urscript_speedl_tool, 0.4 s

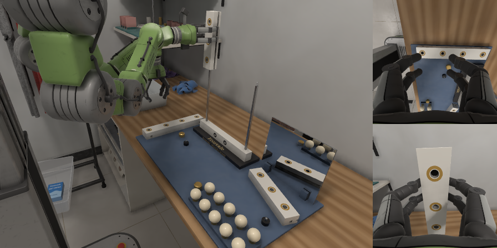R 100 138 979, 86 -1 52, 52 0 -86, 42, tips 18 -29 145, 18 30 146, -18 30 146, -18 -29 145. L -133 417 981, 1 100 0, 85 0 52, 54, tips 18 35 147, 18 -35 147, -18 -36 147, -18 35 146. Base. Camera 1391, 1 50 87, 100 -2 0

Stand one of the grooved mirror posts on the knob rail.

speedl(in_tool([-0.109, -0.001, -0.001, 0.00, 0.00, 0.00]), a=5) # right
rq_move(199) # right
set_thumb([0.000, 0.000, 0.000]) # right
set_index([0.000, 0.000, 0.000]) # right
set_middle([0.000, 0.000, 0.000]) # right
set_ring([0.000, 0.000, 0.000]) # right
speedl(in_tool([0.000, 0.000, 0.000, 0.00, 0.00, 0.00]), a=5) # left
rq_move(146) # left
set_thumb([0.000, 0.000, 0.000]) # left
set_index([0.000, 0.000, 0.000]) # left
set_middle([0.000, 0.000, 0.000]) # left
set_ring([0.000, 0.000, 0.000]) # left
set_base([0.000, 0.000, 0.000])
